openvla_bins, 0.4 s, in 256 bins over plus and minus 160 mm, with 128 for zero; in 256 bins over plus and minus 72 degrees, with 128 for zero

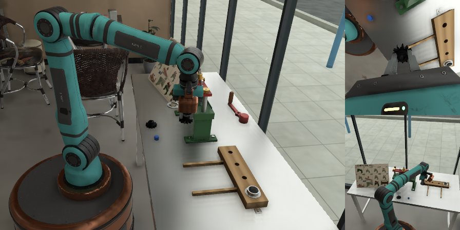R 54 1 1211, -5 87 49, 100 6 -1, 28. Base. Camera 810, 5 -86 -50

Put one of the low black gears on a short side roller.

149 57 147 127 138 134 38 128 128 128
